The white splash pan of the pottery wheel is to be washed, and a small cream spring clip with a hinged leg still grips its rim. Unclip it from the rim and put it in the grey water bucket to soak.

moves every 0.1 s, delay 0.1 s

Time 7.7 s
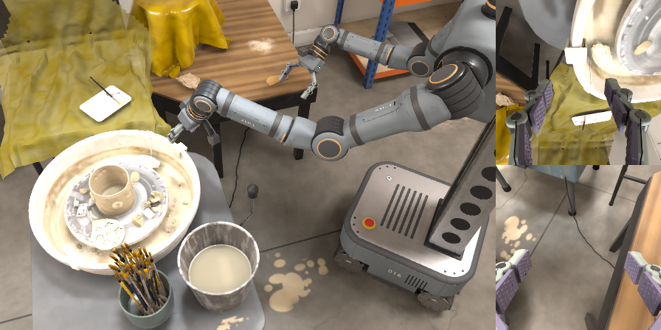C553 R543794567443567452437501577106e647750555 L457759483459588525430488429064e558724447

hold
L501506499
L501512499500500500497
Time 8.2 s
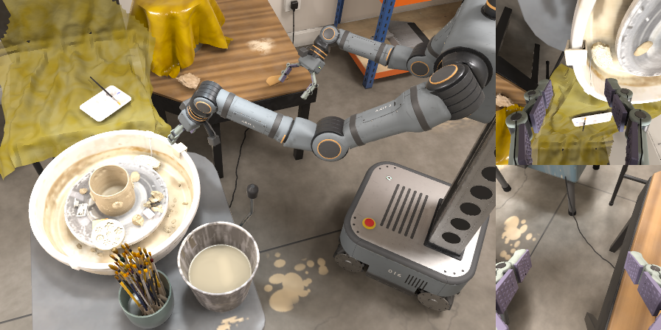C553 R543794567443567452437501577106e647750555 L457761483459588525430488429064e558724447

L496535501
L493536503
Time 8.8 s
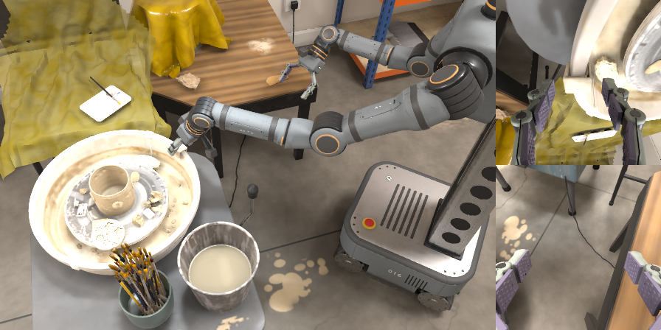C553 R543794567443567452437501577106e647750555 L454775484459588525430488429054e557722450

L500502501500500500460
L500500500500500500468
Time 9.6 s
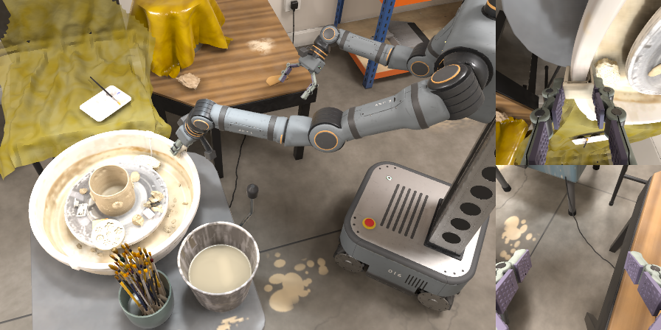C553 R544794567443567452437501577106e647750555 L454777485459588525430488429031e556720451

L503479502
L504469502
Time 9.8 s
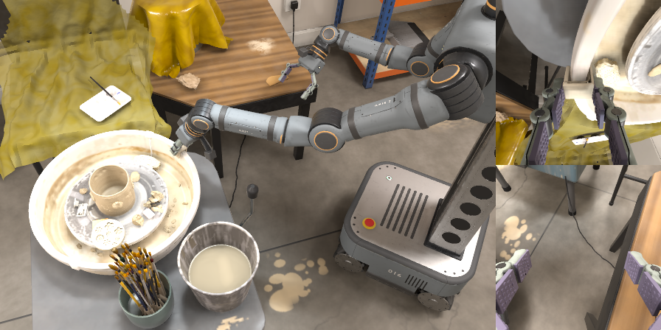C553 R543794567443567452437501577106e647750555 L454777485459588525430488429031e556721451

L506458499
R501499500 L508452493499499501500
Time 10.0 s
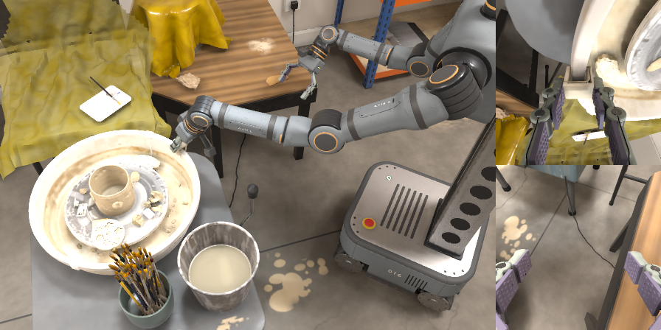C553 R543794567443567452437501577106e647750555 L454773485459588525430488429031e556721450

L512451479499499500500
L516454464498499500500
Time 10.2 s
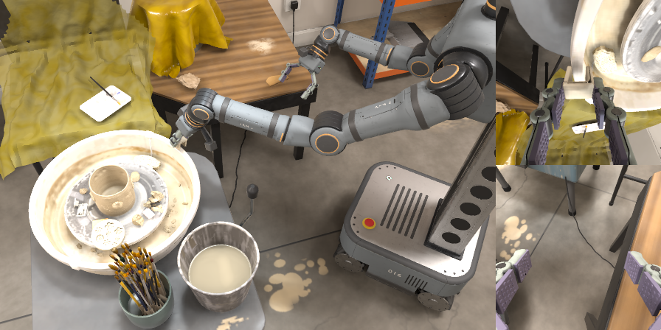C553 R544794567443567452437501577106e647750555 L455766485459588525431487429031e557722449

L520465447497499500500
L522477437496498499500
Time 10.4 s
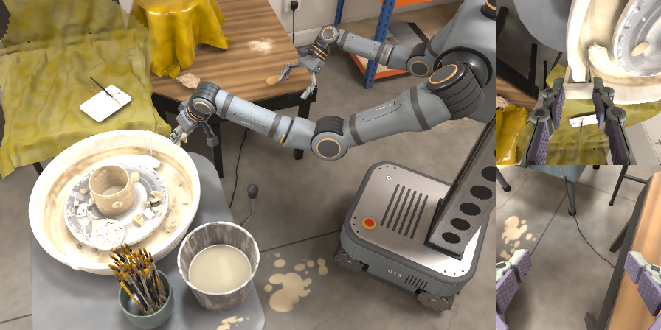C553 R543794567443567452437501577106e647750555 L457759481458588524431487429031e558724445

L522488431494498499500
L522493428493497498500
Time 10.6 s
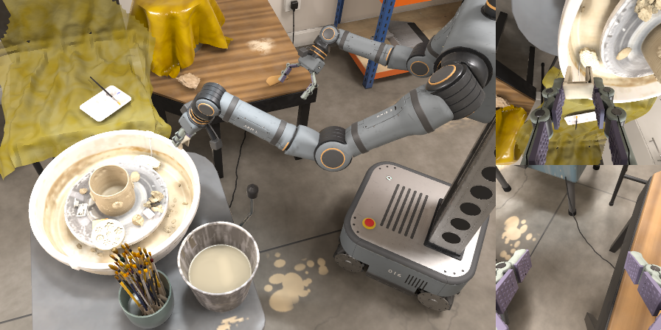C553 R543794567443566452437501577106e647750555 L460754472458588522432485428031e559726438

L522495427492497498500
L522495426491496497500
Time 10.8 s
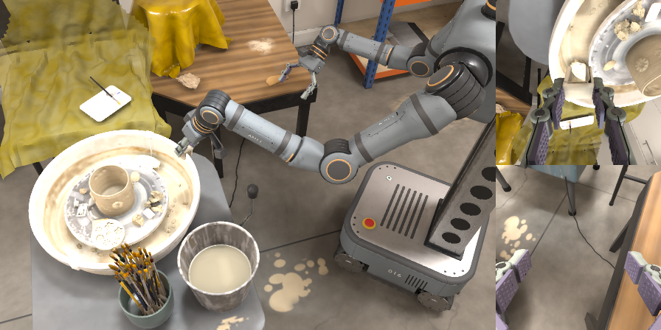C553 R543794567443567452437501577106e647750555 L463753461458589519433483428031e561727429

L522496426489496496500
L522496426488496496500
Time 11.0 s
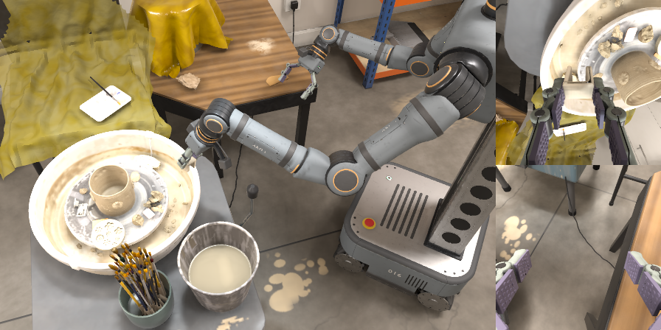C553 R543794567443567452437501577106e647750555 L466753450458590514434481427031e564726420

L522496426486495495500
L523495426485494495500
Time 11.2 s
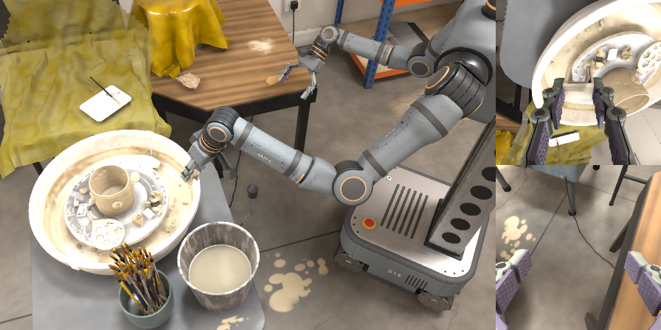C553 R543794567443567452437501577106e647750555 L469752439460591508435478427031e566724411

L523495426485494494500
L523495426484494494500
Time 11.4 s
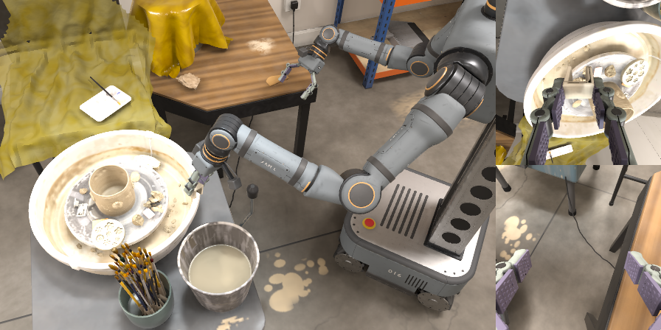C553 R543794567443567452437501577106e647750555 L472752428462592500437474427031e569721404

L522494426484494494500
L522494427484494494500
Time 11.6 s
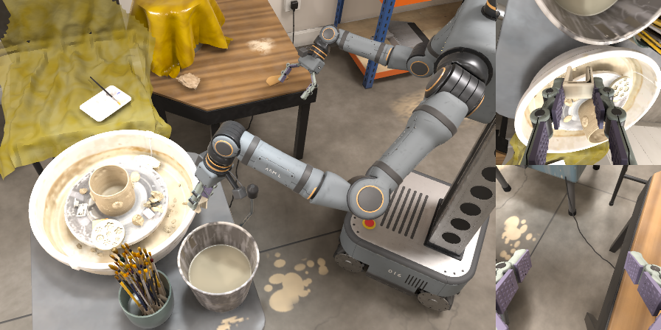C553 R543794567443567452437501577106e647750555 L476751417465593492438470427031e571716397

L522494429485494494500
L521494434486495494500
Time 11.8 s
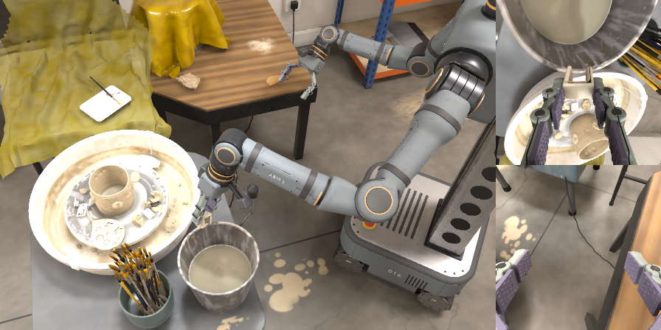C553 R543794567443567452437501577106e647750555 L479751406468593483439466428031e574711391

L518495444489496495500
L514495458492497496500
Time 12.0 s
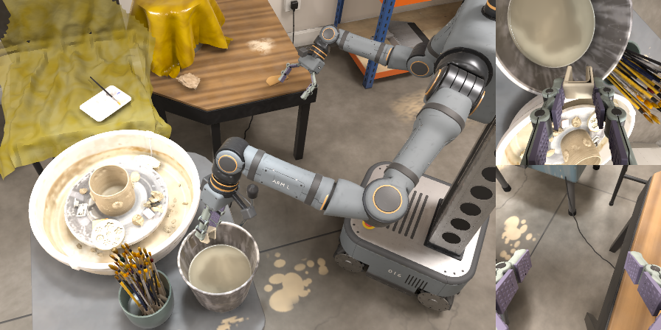C553 R543794567443567452437501577106e647750555 L482750395472593475440463429031e576704386

L509496474
hold
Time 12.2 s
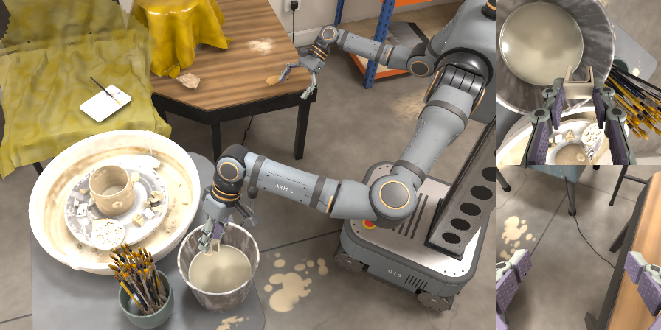C553 R543794567443567452437501577106e647750555 L484750387475592470441461430031e577698383

L504498494
hold
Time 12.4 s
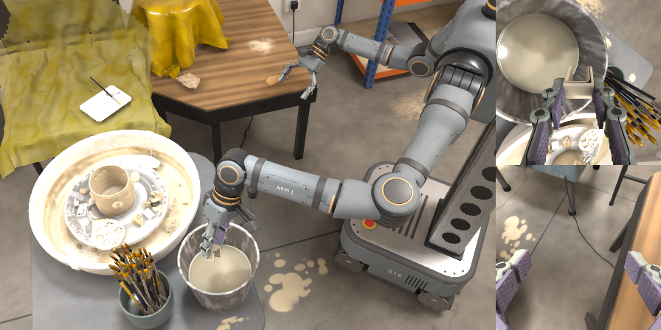C553 R543794567443567452437501577106e647750555 L485750385476592468441460430031e577696382

hold
hold
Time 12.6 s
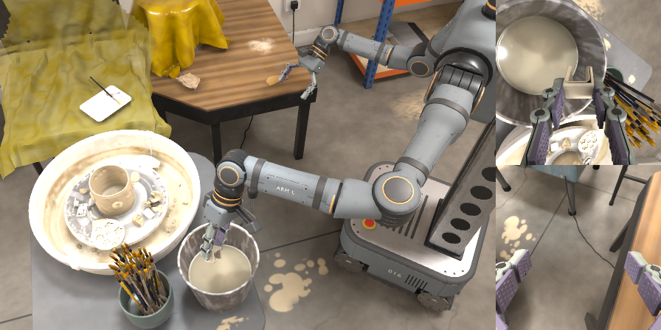C553 R543794567443567452437501577106e647750555 L485750384476592468441460430031e578695381

hold
hold
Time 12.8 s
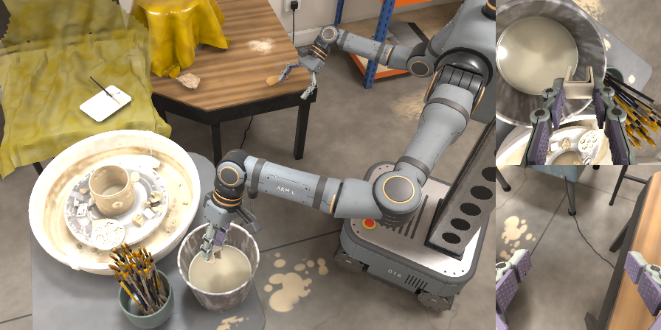C553 R543794567443567452437501577106e647750555 L485750384476592468441460430031e578694381

hold
L502498501
L503498501
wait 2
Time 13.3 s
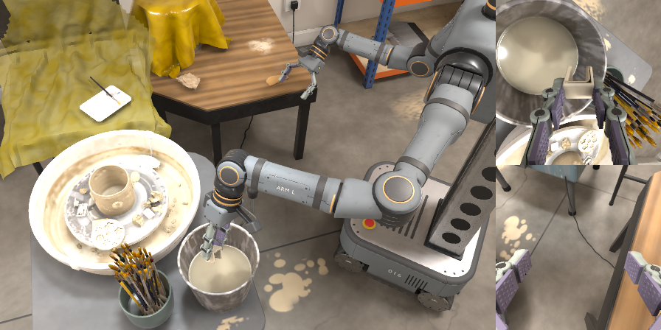C553 R543794567443567452437501577106e647750555 L485750384476592468441460430031e578694381

hold
hold
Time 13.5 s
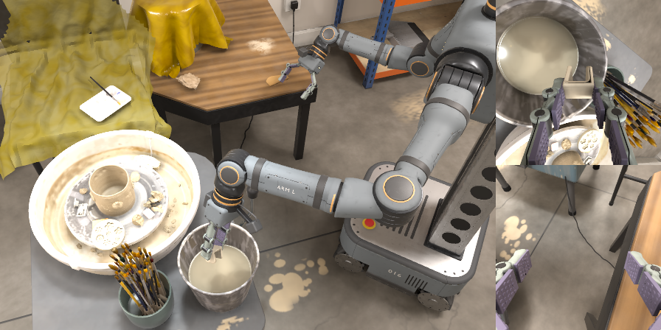C553 R543794567443567452437501577106e647750555 L485750384476592468441460430031e578694381

L502505500
L503513499
L504527499
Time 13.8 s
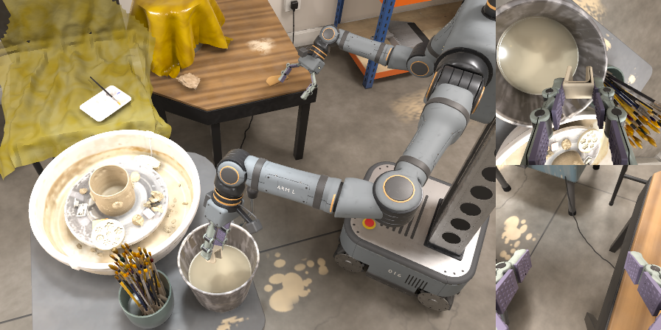C553 R543794567443567452437501577106e647750555 L485750384476592468441460430031e578694381

L504540498501500500500
L504551499502500499500
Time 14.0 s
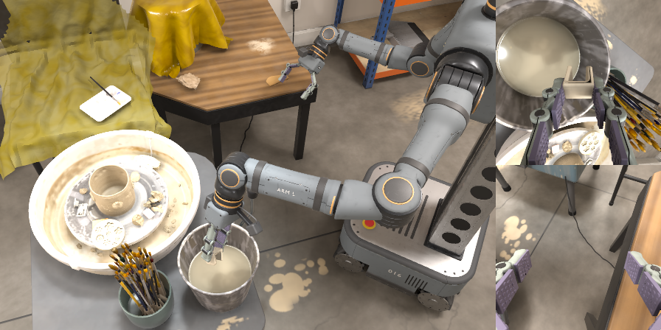C553 R543794567443567452437501577106e647750555 L486753384476592468441460430031e578696381

L503557500
L503558500
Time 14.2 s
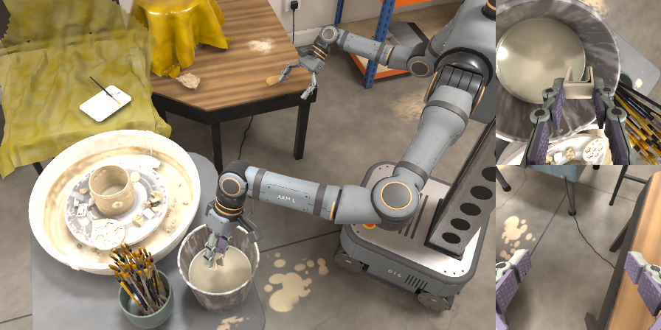C553 R543794567443567452437501577106e647750555 L486760384476592469441461430031e579701383

L502555501
L502546501
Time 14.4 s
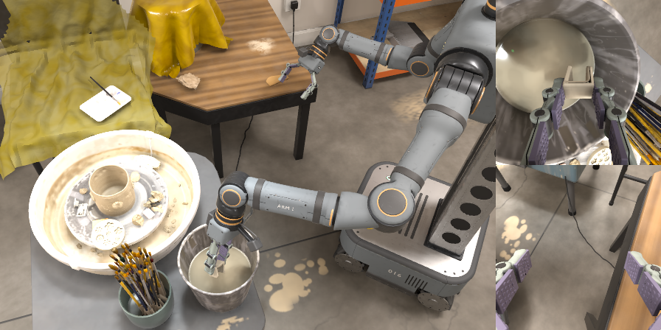C553 R543794567443567452437501577106e647750555 L486769383477593470440462429031e579709386

L502535501500500500523
L502521501
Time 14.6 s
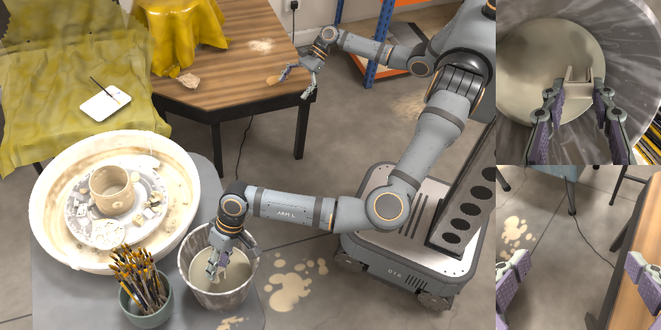C553 R543794567443567452437501577106e647750555 L486778383477593470440462429031e579715389

L502511501
hold
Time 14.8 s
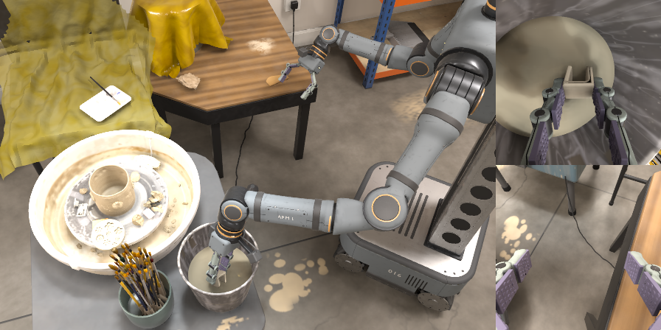C553 R543794567443567452437501577106e647750555 L486782384477593470440462429031e579718391

hold
hold
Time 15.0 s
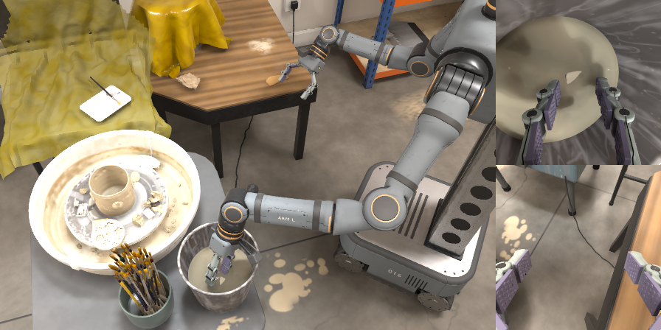C553 R543794567443567452437501577106e647750555 L486783384477593470440462429049e579719391

hold
hold
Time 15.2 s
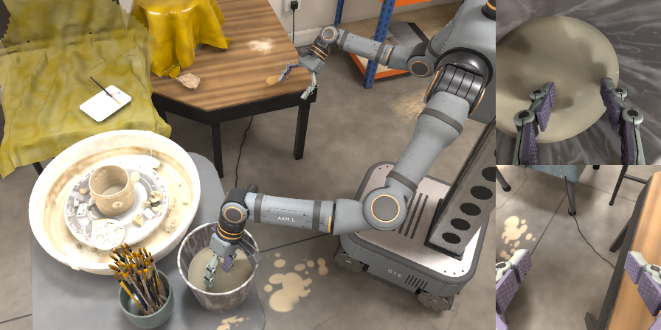C553 R543794567443567452437501577106e647750555 L486784384477593470440462429054e579719391

hold
hold
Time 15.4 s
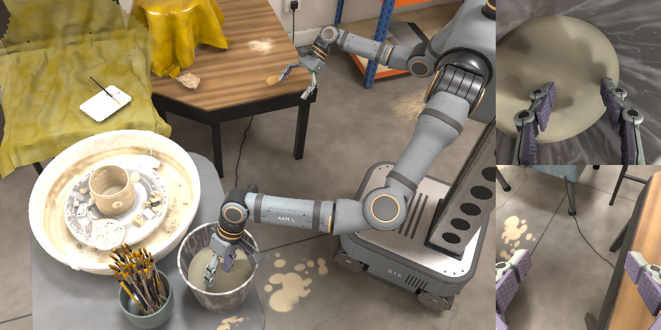C553 R543794567443567452437501577106e647750555 L486784384477593470440462429054e579719391

hold
L500498500
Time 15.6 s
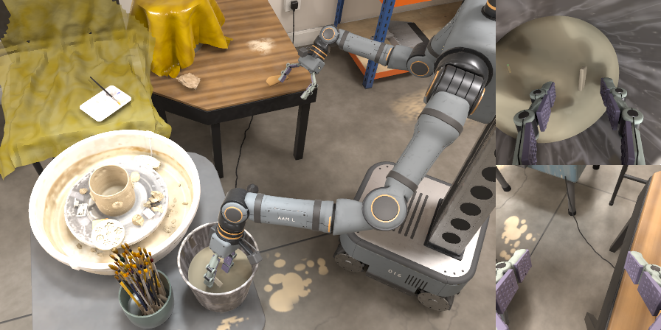C553 R543794567443567452437501577106e647750555 L486784384477593470440462429054e579719391

hold
hold
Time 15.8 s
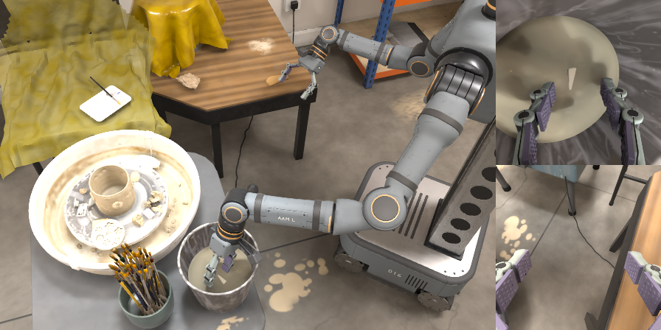C553 R543794567443567452437501577106e647750555 L486783384477593470440462429054e579719391

hold
hold
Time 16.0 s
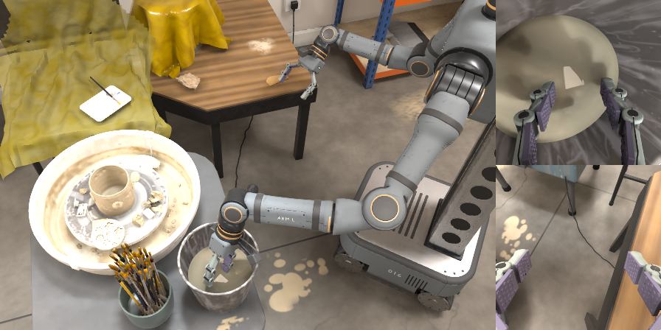C553 R543794567443567452437501577106e647750555 L486783384477593470440462429054e579719391

hold
L501491500
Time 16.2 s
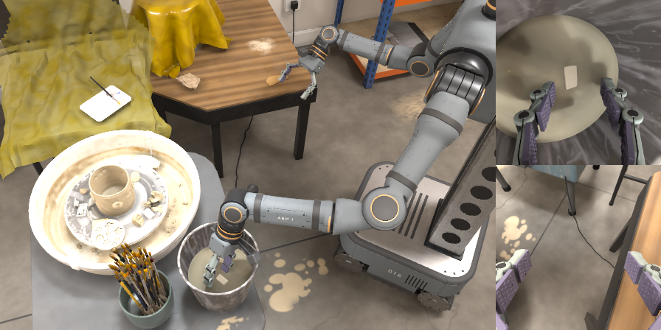C553 R543794567443567452437501577106e647750555 L486783384477593470440462429054e579719392

L501481500
L501464500
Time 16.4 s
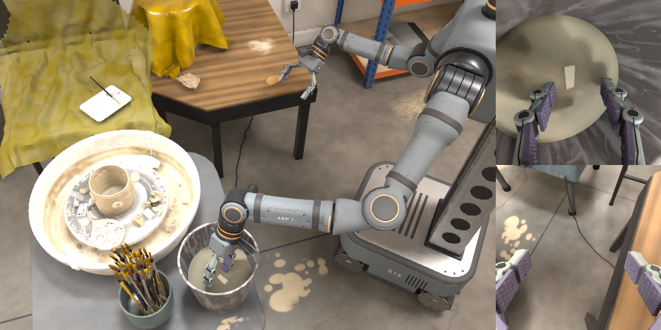C553 R543794567443567452437501577106e647750555 L486783384477593470440462429054e579719391

L501450500
L501438500501501500500
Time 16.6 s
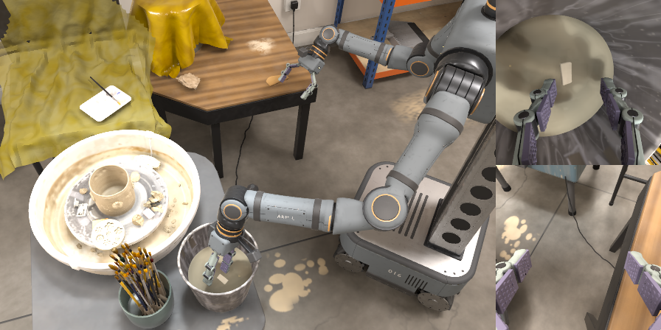C553 R543794567443567452437501577106e647750555 L486779384477593470440462429054e579716390

L501431502502501499500
L501430510505500497500
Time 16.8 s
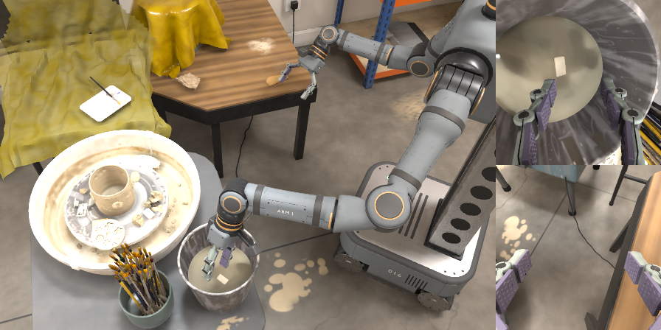C553 R543794567443567452437501577106e647750555 L486771384477593470440462429054e579710386

L501433520507500494500
L499444534509500492500
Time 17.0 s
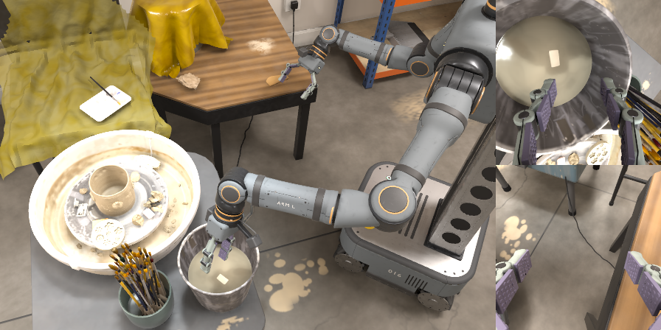C553 R543794567443567452437501577106e647750555 L486761384477593471440464429054e578702383

L498456544510500492500
L497469545509500493500
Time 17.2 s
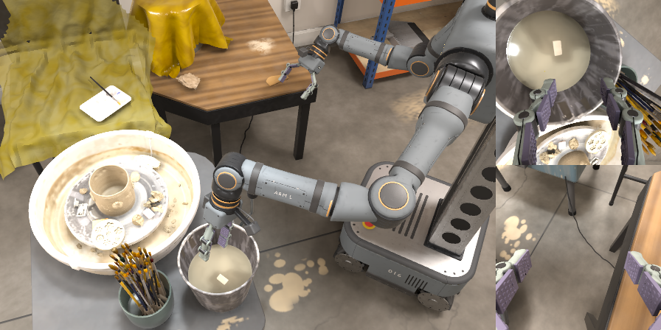C553 R543794567443567452437501577106e647750555 L485751388481595475439469427054e576701385

L498478539
L499487526504500497500
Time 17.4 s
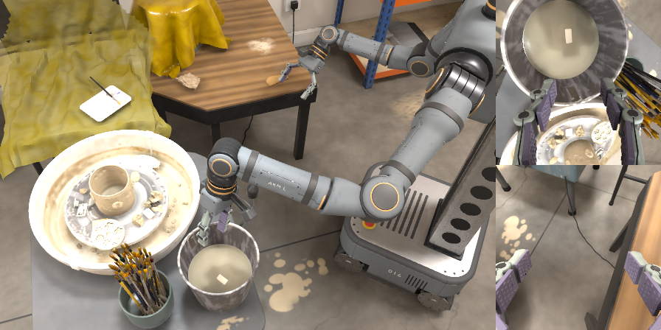C553 R543794567443567452437501577106e647750555 L485746395485597480438475426054e572706390

hold
hold
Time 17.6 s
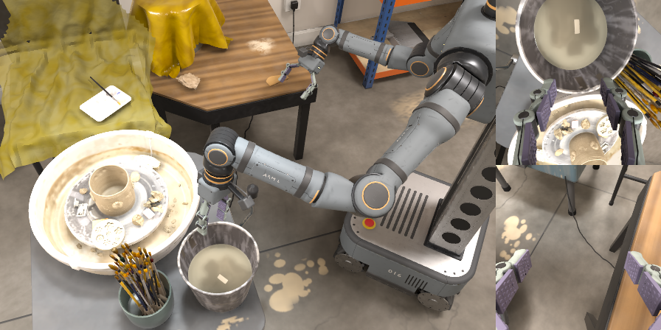C553 R543794567443567452437501577106e647750555 L484743400487598483437478425054e569709394

L501498502
hold
